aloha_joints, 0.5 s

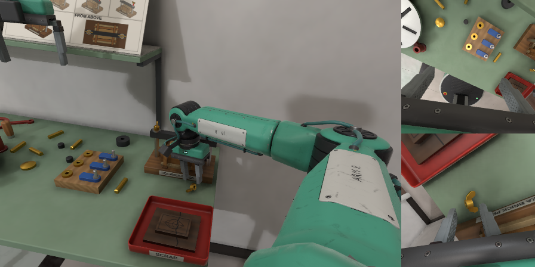R joints 79 49 -90 90 -100 91 -100, 609 -341 51, -11 -15 -98, 61 77 -18, 38. L joints 115 13 -100 64 114 -97 50, 683 46 374, 0 0 -100, 0 -100 0, 110. Torso joints 592. Camera 119 -240 503, 84 -19 -50, -17 -98 10
[2.004, 0.219, -1.750, 1.112, 1.982, -1.687, 0.880, 1.00, 1.375, 0.857, -1.576, 1.579, -1.741, 1.596, -1.744, 0.35, 0.592]

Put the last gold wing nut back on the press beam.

[2.004, 0.219, -1.750, 1.112, 1.982, -1.687, 0.880, 1.00, 1.367, 0.874, -1.597, 1.641, -1.834, 1.557, -1.686, 0.35, 0.592]
